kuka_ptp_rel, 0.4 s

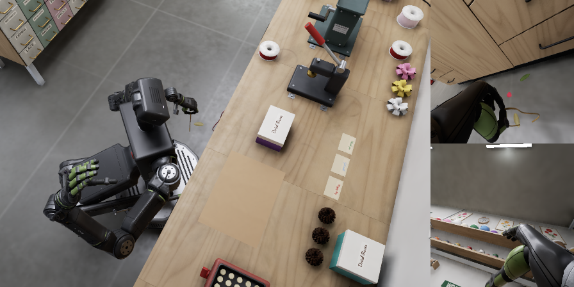R joints 84 139 34 89 118 -66 18, -138 -315 1194, 97 -16 19, -17 12 98, 96, tips 15 -12 123, 21 106 124, 4 106 125, -13 107 122, -28 104 102. L joints -31 29 8 118 35 -51 -10, 302 311 294, 0 0 -100, -97 25 0, 0, tips 18 -37 106, 20 -50 107, 7 -45 65, -10 -43 57, -22 -41 52. Torso joints 6. Camera -4 -720 2062, 19 40 -90, 93 -35 4

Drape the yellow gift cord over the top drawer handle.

; hold
